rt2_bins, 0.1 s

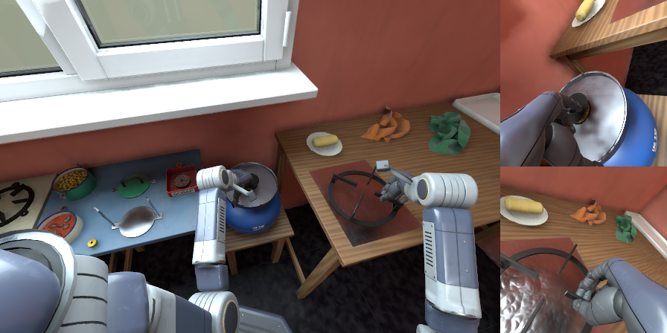R 529 -302 113, 6 10 -99, 92 -40 2, 0, tips 18 40 124, 21 54 122, 8 55 119, -12 60 122, -23 45 102. L 521 134 -1, 2 0 -100, -95 31 -2, 59, tips 15 2 124, 16 -101 125, 6 -43 74, -10 -41 66, -21 -39 59. Base. Head 13 49. Camera 109 15 637, 64 15 -75, 22 -98 0

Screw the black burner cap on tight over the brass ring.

0 128 128 128 128 128 128 255 128 128 128 128 128 128 128 128 128 128 128 128 128 128 128 133 135 128 128 128 128 106 128 128 128 128 128 128 128 128 128 128 128 128 128 128 128 128 128 128 128 128
